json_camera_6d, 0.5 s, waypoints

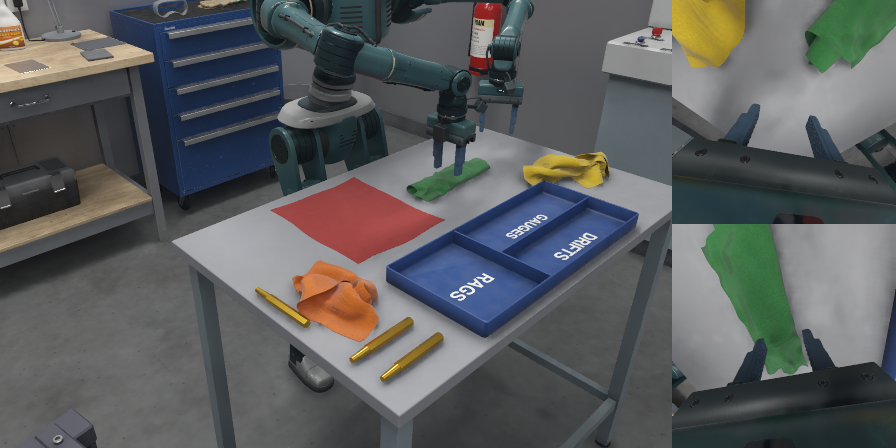R 268 -138 1468, 3 87 50, 67 36 -66, 51. L 427 -256 1629, 2 87 49, -97 -10 23, 65. Base. Camera 665, -2 -87 -49
{"right": {"position": [0.268, -0.138, 1.468], "rotation": [0.746, -0.349, 0.567, 0.666, 0.358, -0.655], "gripper": 0.051}, "left": {"position": [0.427, -0.256, 1.629], "rotation": [-0.252, 0.475, -0.843, -0.968, -0.103, 0.231], "gripper": 0.065}, "base": [0.000, 0.000, 0.000]}

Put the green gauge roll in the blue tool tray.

{"right": {"position": [0.234, -0.126, 1.448], "rotation": [0.747, -0.347, 0.568, 0.665, 0.369, -0.649], "gripper": 0.069}, "left": {"position": [0.398, -0.228, 1.595], "rotation": [-0.549, 0.414, -0.726, -0.836, -0.253, 0.488], "gripper": 0.077}, "base": [0.000, 0.000, 0.000]}
